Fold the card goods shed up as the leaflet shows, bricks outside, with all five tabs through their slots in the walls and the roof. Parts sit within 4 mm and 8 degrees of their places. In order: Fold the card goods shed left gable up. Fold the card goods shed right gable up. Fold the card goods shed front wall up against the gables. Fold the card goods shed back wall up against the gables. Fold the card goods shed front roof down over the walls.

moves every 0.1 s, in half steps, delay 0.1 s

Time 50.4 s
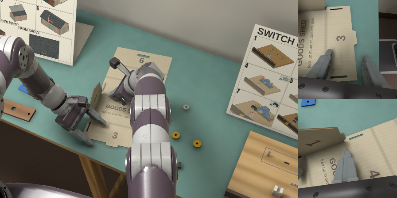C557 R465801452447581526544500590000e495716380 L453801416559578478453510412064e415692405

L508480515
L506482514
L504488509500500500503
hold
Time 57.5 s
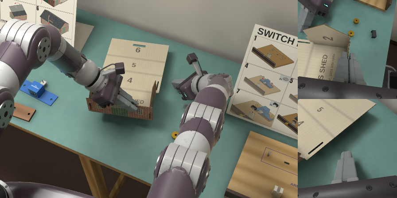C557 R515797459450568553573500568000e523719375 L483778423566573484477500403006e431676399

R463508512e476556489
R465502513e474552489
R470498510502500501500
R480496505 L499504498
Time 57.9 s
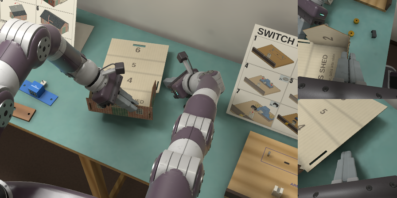C557 R509799462449569552571500570000e519729373 L483778423566573484477500403006e431676399

R490496499 L501510498
R497498495e499490502 L501522498
R499496489e505462512 L501536498
R497494482e507446519 L499544498
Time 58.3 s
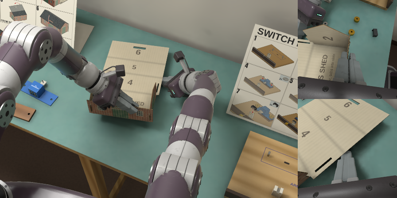C557 R507799463449568552571500570000e517730373 L483782423566573484477500403006e432678400

R495494482e504454516 L499544498
R495492480e505460512 L499540498
R494486477 L501530498
R494480476 L501516498
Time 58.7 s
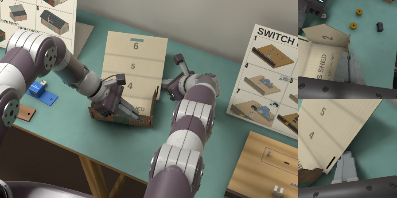C557 R506799460449568553572499570000e519719376 L482791423567573485477500403006e432687402

R494478471
R492478469
R492482469
R492486471 L499502498
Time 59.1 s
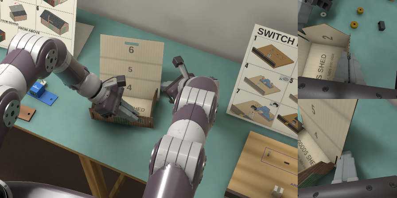C557 R505794455449568553572499570000e519708378 L483792423567573485477501403006e432688402

R492490471
R494492471
R493496473
R494498477
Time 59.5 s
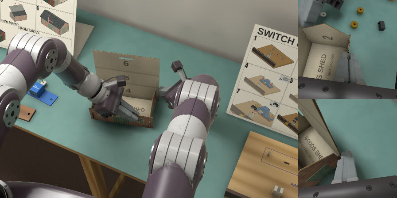C557 R504793449449568553571499570000e520701377 L483792423567573485477501403006e432688402

R493500479
R495500482
hold
R495500503
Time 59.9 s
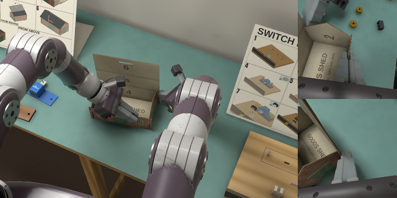C557 R504793446450568553572499570000e520699377 L482792423566573484477500403006e432688402

R498498522
R499498527
R502496515
hold
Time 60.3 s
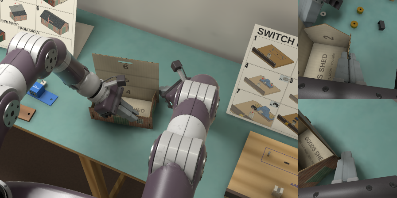C557 R504793450449568552571500570000e520702377 L482792423566573485477500403006e432688402

R501498498
hold
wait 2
R500498500
hold
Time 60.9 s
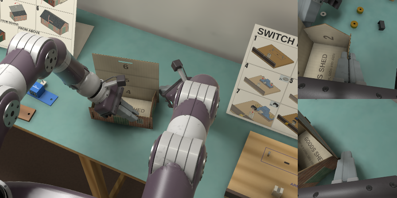C557 R504793450449568552571500570000e520702377 L482792423566573485477500403006e432688402

R500500500
hold
hold
R510496494 L501502496500500500512
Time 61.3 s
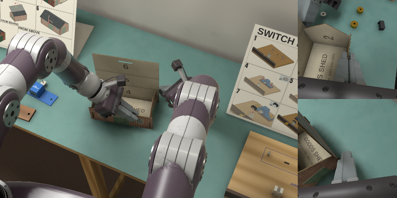C557 R504793451449568552571500570000e520703377 L482792423566573485477500403006e432688402

R520494489500502500500
R524494482500500500500
R522494473499496498510 L501496498
R514494466499488498507 L499482498
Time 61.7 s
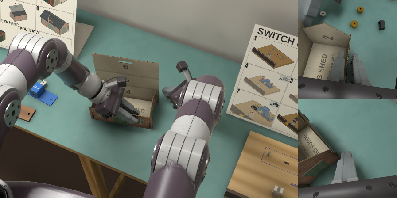C557 R509793448449568552571500570000e522701377 L483793423566573485477500403018e432689402

R500496463499482498504 L499462498500498500500
R494496463497482497500 L499442502499494498500
R492496462497480497503 L502430507499488496492
R492498462497480497500 L506430516500480494500
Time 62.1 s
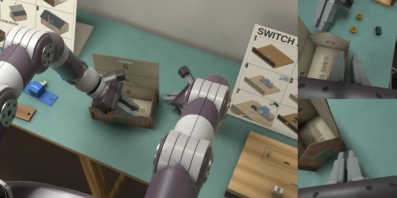C557 R509792441445570545562499578012e525698375 L483784424568572487480500402013e432682401

R492498462497480495503 L509434521500472494497
R492498462497480495500 L508438523498470491500
R492498462497478497503 L509438526498468491495
R492498460497480497500 L514438531500468492500
